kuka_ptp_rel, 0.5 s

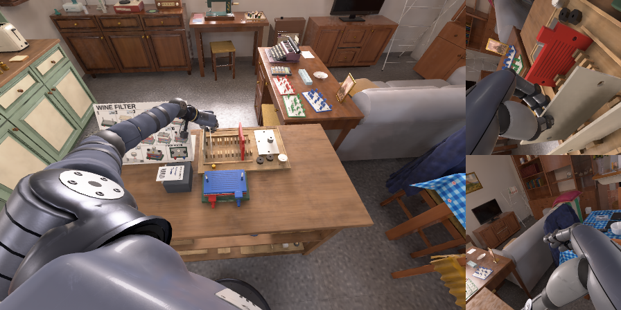R joints -10 46 64 126 82 -75 52, 408 -451 565, 61 63 -48, 78 -59 22, 96, tips 15 -12 123, 21 106 124, 4 106 125, -13 107 122, -28 104 102. L joints 32 56 -37 59 97 -42 -85, 599 512 155, 32 26 -91, -63 78 0, 0, tips 15 -40 124, 24 -54 125, 6 -54 126, -9 -41 57, -21 -41 52. Torso joints 896. Base. Head 35 51. Camera 113 44 782, 52 36 -78, 57 -82 0

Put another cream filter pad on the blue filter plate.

L: PTP_REL {A1 1.78, A2 8.71, A3 -2.04, A4 17.12, A5 -9.59, A6 -2.85, A7 10.13}
L: SET_ring({ring_x -1.0, ring_y -0.7, ring_z -0.4})
L: SET_little({little_x -0.4, little_y -0.8, little_z -1.1})
